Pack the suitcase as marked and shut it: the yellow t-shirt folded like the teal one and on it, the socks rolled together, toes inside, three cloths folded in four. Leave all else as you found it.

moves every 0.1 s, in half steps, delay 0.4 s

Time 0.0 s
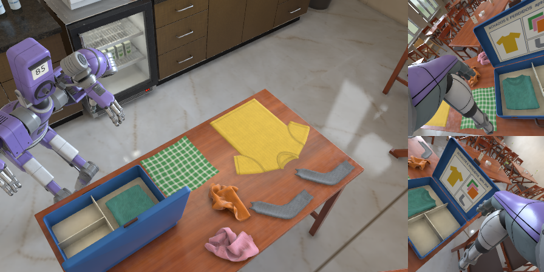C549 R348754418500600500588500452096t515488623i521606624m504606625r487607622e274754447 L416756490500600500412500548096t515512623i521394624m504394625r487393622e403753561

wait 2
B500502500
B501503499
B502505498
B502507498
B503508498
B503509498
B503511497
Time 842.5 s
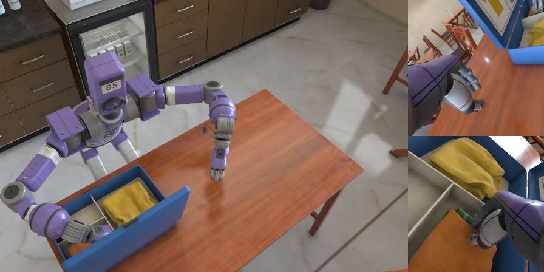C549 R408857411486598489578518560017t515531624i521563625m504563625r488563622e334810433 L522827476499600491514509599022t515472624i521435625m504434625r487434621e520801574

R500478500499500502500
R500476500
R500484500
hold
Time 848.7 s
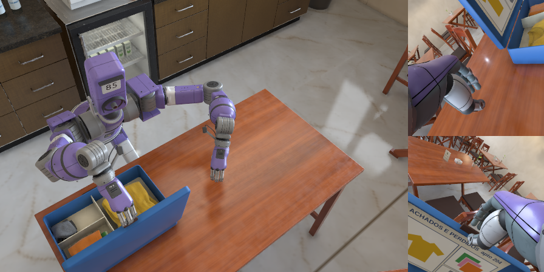C549 R451759391505600494562492422017t516532623i521564625m504564625r488566622e382762440 L522827475499600491514509599022t515472624i521435625m504434625r487434621e520801574

hold
R498506499502500501500
R500514500505500504500
R499518502507500505500
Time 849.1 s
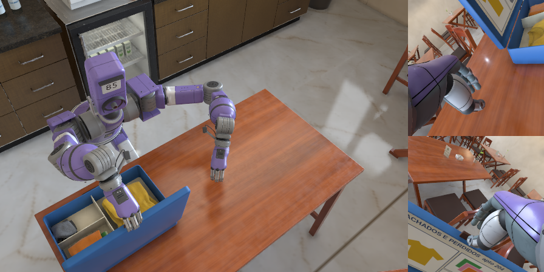C549 R454760389503600496562495421023t515528624i521566625m504566625r488566622e390760443 L522827476499600491514509599022t515472624i521435625m504434625r487434621e520801574

R499518502505500504500
R497516501505500504500
R497514501
R499508502502500501500
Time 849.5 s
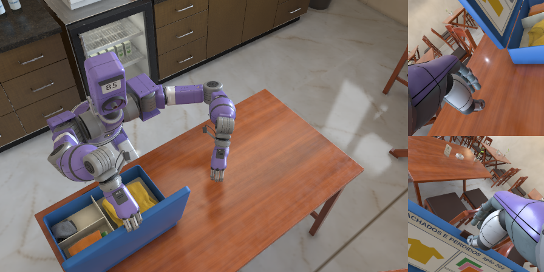C549 R454762389501600498562498421023t515528624i521566625m504566625r488566622e391760443 L522827476499600491514509599022t515472624i521435625m504434625r487434621e520801574

hold
hold
hold
Rt500505500i500495500m500495500r500495500
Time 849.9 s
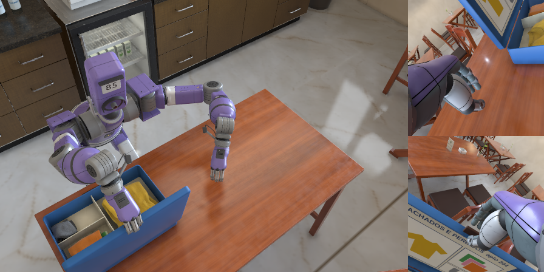C549 R453765389499600501562501421023t515528624i521566625m504566625r488566622e390762442 L522827476499600491514509599022t515472624i521435625m504434625r487434621e520801574

hold
Ri500494500m500495500r500495500
Rt500504500i500494500m500495500r500495500
Rt500503500i500494500m500495500r500495500
Rt500504500i500494500m500495500r500495500
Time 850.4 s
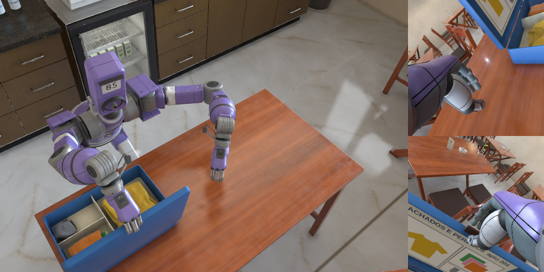C549 R453765389499600501562502421016t515531624i521562626m504562625r488562622e390762442 L522827476499600491514509599022t515472624i521435625m504434625r487434621e520801574

Rt500504500i500494500m500495500r500495500
Rt500504500i500499499m500495500r500495500
Rt500501500i500497499m500499500r500494500
Rt501508498i500495498m500499499r500498499
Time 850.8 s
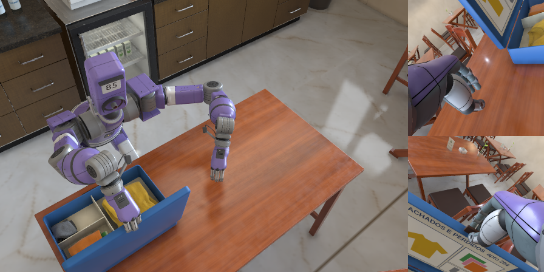C549 R453765389499600501562502421006t515535624i521556626m504557625r488557622e390762442 L522827476499600491514509599022t515472624i521435625m504434625r487434621e520801574

R500502500t502514495i499491497m500498498r501497499
Rt502518493i499490496m500496497r501496498
Rr501496498
Rt502517494i499489496m501495498
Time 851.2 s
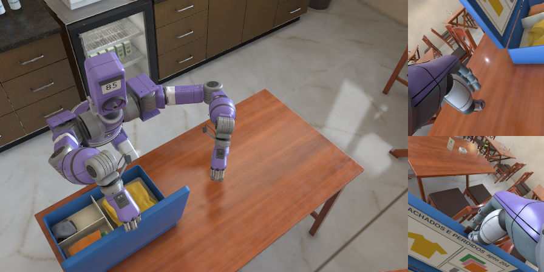C549 R453765390499600501562501421004t515536625i521554626m504554626r487553623e390762442 L522827476499600491514509599022t515472624i521435625m504434625r487434621e520801574

hold
hold
hold
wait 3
R496498509498500499500
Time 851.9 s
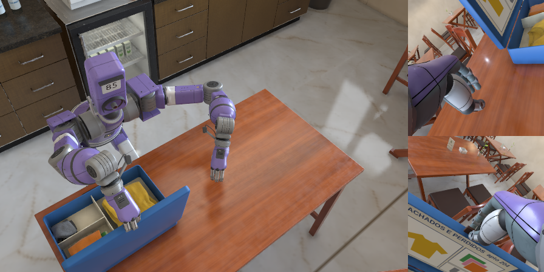C549 R453765390499600501562502421001t515537624i521553626m505554625r488554622e390762442 L522827476499600491514509599022t515472624i521435625m504434625r487434621e520801574

R489496517497500497500
R484496524495500496500
R482496527493500495500
R480494529493500495500
R476494531493500495500
R475496535492500493500e444508488
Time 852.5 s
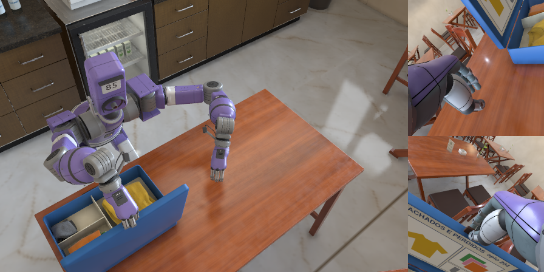C549 R451765392501600499562498421001t515537624i521553626m505554625r488554622e384764439 L522827475499600491514509599022t515472624i521435625m504434625r487434621e520801574

R472496538492500493500
R470498542492500493500
R470500542492502493500
R468502543490500494500
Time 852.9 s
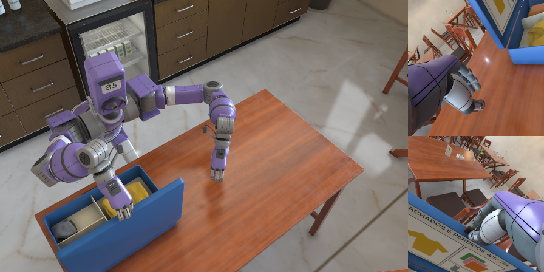C549 R446763399506600493562491422001t515537624i521553626m505553625r488554622e373766435 L522827475499600491514509599022t515472624i521435625m504434625r487434621e520801574

R467504545490500494500
R467506545490500492500
R468508543490500492500
R468510543490500492500t502518493m500497498r500497499e453510505
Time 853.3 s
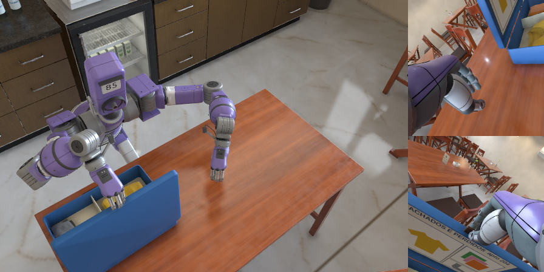C549 R439763408511598485561481423001t515537624i521553626m505553625r488554622e361769434 L522827476499600491514509599022t515472624i521435625m504434625r487434621e520801574

R467510545492500493500
R468512543491500494500
R468514541490500494500
R470514537490500492500
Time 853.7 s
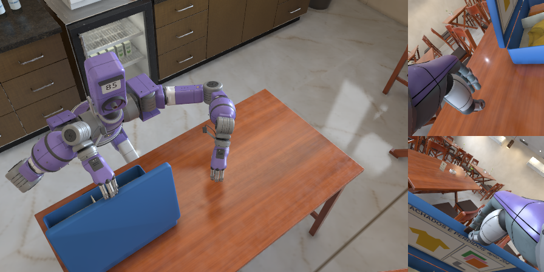C549 R432764417518596477559471425001t515537624i521552626m505553625r488553622e351772434 L522827476499600491514509599022t515472624i521435625m504434625r487434621e520801574

R472516536492500493500
R474516533493500495500
R477514530493500495500
R478514528493500495500
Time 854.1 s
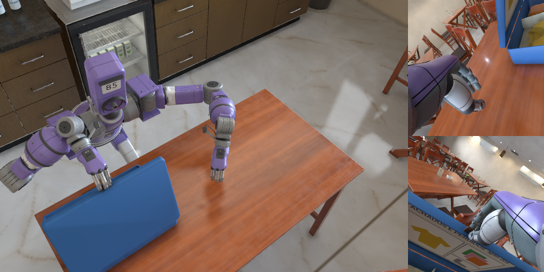C549 R425767426524592470557462427001t515537624i521552626m505553625r487553622e342776435 L522827476499600491514509599022t515472624i521435625m504434625r487434621e520801574

R481514525495500496500e487514501
R484512519497500497500
R487510516497500497500i500491496m500497499r501497498
R492506510
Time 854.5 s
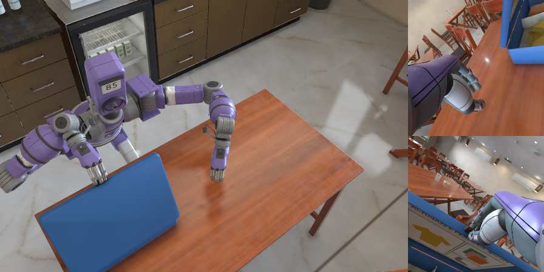C549 R420770433528589464555455430001t515537624i521552626m505553625r487553622e336778437 L522827476499600491514509599022t515472624i521435625m504434625r487434621e520801574

hold
hold
Ri498491497r500499499
hold
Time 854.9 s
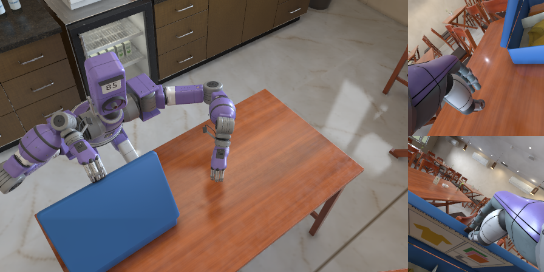C549 R417773436530587462554451431001t515537624i521552625m505553625r488553621e334780437 L522827476499600491514509599022t515472624i521435625m504434625r487434621e520801574

hold
R501500498 B499501500
R500500496 B498501500
R500500494 B498502500
R501500492 B497502500
R502500490 B496502500
R500500489 B495503500
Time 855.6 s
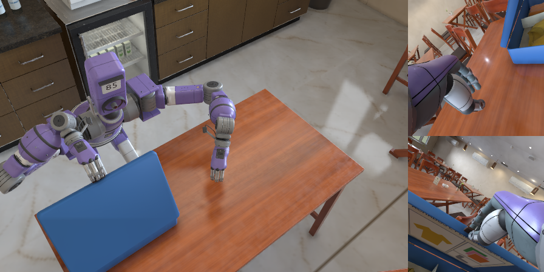C549 R417773436530588462554452431001t515537624i521553626m504553625r488554621e333781437 L522827476499600491514509599022t515472624i521435625m504434625r487434621e520801574

R499500487 B494504500
R500500485 B494504500
R500500483 B493504500
R501500481 B493505500
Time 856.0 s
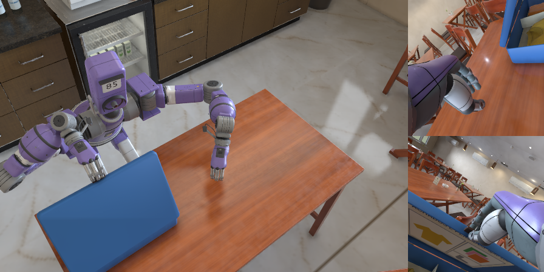C549 R417772436530588462554452431001t515537624i521553626m504553625r488554621e333781439 L522827478499600491514509599022t515472624i521435625m504434625r487434621e520801576

R499500480 B492506500
R500500478 B491506500
R501500477t502519493m500498500r500499500 B490506500
R501500477 B490506500
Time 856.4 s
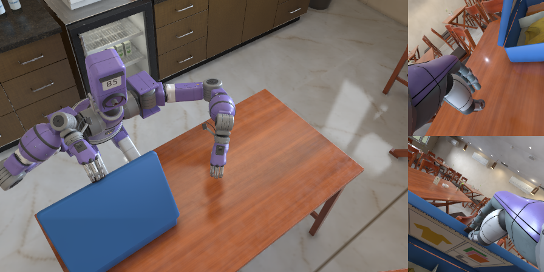C549 R417772436530588462554452431001t515537624i521553626m504553625r488554621e332783443 L522827481499600491514509599022t515472624i521435625m504434625r487434621e520801580

R502500475 B490507500
R500500472 B489508500
R500500472 B488508500
R501500470 B488508500
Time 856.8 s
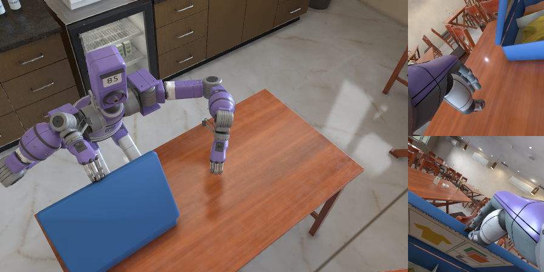C549 R417773436530588462554452431002t515537624i521553626m504554625r488554621e331784448 L522827486499600491514509599022t515472624i521435625m504434625r487434621e519801585

R502500468 B487508500
R501500470 B487508500
R502500468m500497498r500498499 B487509500
R503500467 B487509500
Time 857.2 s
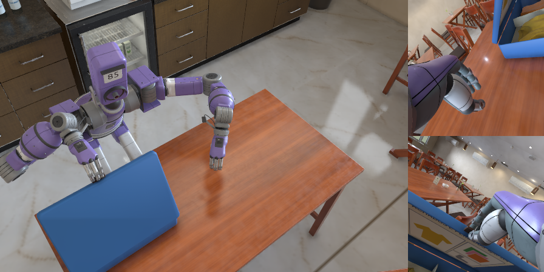C549 R417772436530588462554452431002t515537624i521553626m504554626r487554621e330786453 L521827492499600491514509599022t515472624i521435625m504434625r487434621e519801591

R502500468 B486509500
R500500468 B486509500
R501500466 B486509500
R502500464 B486509500
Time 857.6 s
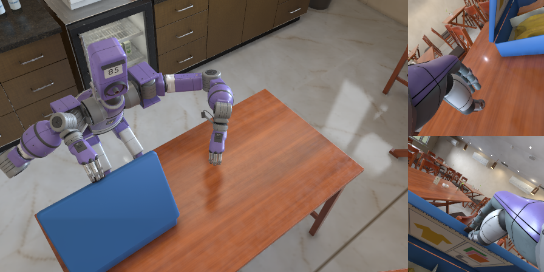C549 R417772436530588462554452431001t515537624i521553626m504554625r487554621e330787460 L521827499499600491514509599022t515472624i521435625m504434625r487434621e519801598

R501500466 B486509500
R501500466e497498501 B485510500
R501500466 B485510500
R501500466 B486509500
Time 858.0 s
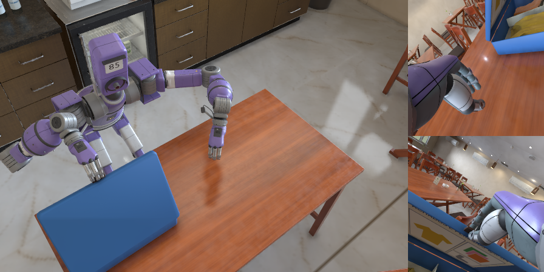C549 R417772436530588462554452431001t515537624i521553626m504554625r487554621e329788467 L520827506499600491514509599022t515472624i521435625m504434625r487434621e518801605

R503500467 B487509500
R501500466 B486509500
R502500468 B486509500
R500500468 B487509500
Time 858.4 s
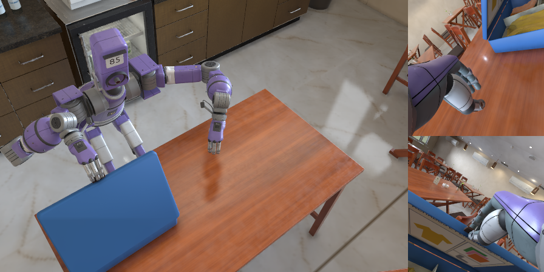C549 R417773436530588462554452431001t515537624i521553626m504554625r487554621e329788474 L520827514499600491514509599022t515472624i521435625m504434625r487434621e517801613

R502500468 B487509500
R502500468 B487508500
R501500470 B487508500
R500500472 B488508500
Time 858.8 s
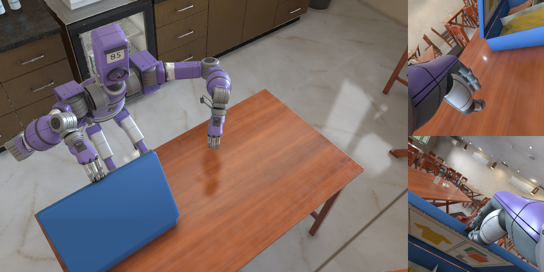C549 R417773436530588462554452431001t515537624i521553626m504554625r487554621e331789481 L519827521499600491514509599022t515472624i521435625m504434625r487434621e517801620

R500500472 B489508500
R502500473 B489508500
R502500475 B489507500
R501500477 B489506500
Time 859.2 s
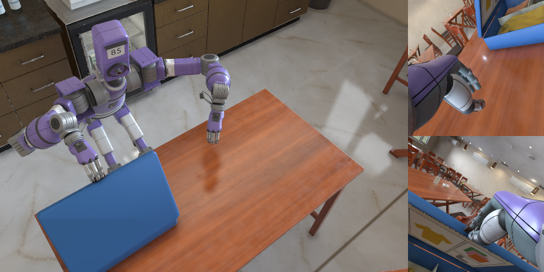C549 R417773436530588462554452431001t515537624i521553626m504554625r487554621e332789486 L519827528499600491514509599022t515472624i521435625m504434625r487434621e516801627

R501500477 B490506500
R500498478 B491506500
R502498479 B492506500
R500500483 B493505500
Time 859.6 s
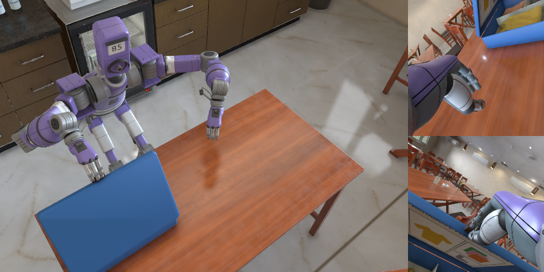C549 R417773436530588462554452431001t515537624i521553626m504554625r487554621e334789491 L518827534499600491514509599022t515472624i521435625m504434625r487434621e516801633

R500500485 B493504500
R502500486 B494504500
R501498487 B494504500
R500500489 B495503500
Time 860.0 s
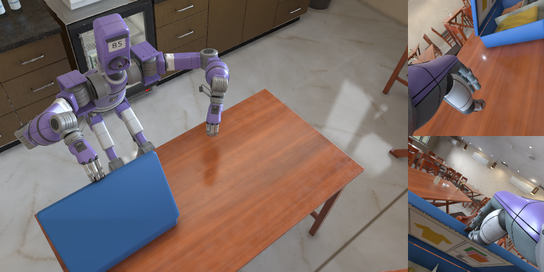C549 R417773436530588462554452431001t515537624i521553626m504554625r487554621e335789494 L518827538499600491514509599022t515472624i521435625m504434625r487434621e516801636

R499500491 B496503500
R499498491 B497502500
R500498494 B498502500
B498501500
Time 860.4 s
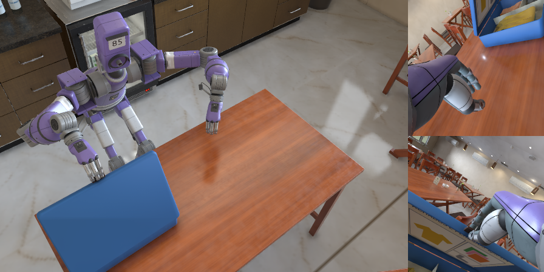C549 R417773436530588462554452431001t515537624i521553626m504554625r487554621e337789497 L518827541499600491514509599022t515472624i521435625m504434625r487434621e516801640

Rt501519492m500497499r501499500
R500500500
hold
hold
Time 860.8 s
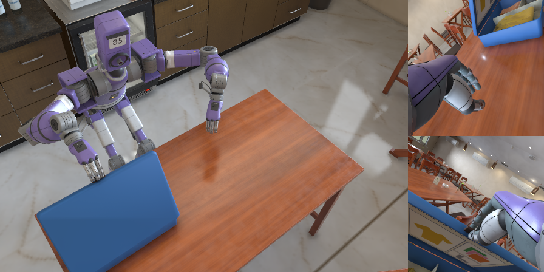C549 R417773436530588462554452431001t515537624i521553626m504554625r487554621e337789499 L518827543499600491514509599022t515472624i521435625m504434625r487434621e516801641

hold
R494504504496500499500
R489508511494500498500
R485512516495500496500
R484514519495500496500
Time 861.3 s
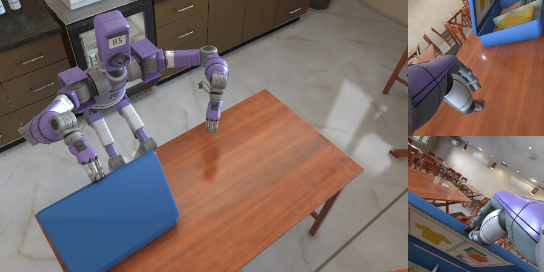C549 R417773436530588462554452431001t515537624i521553626m504554625r488554622e337789499 L517827543499600491514509599022t515472624i521435625m504434625r487434621e515801641

R481516520493500495500
R480520522493500495500
R477522525494502493500
R477524525492502493500
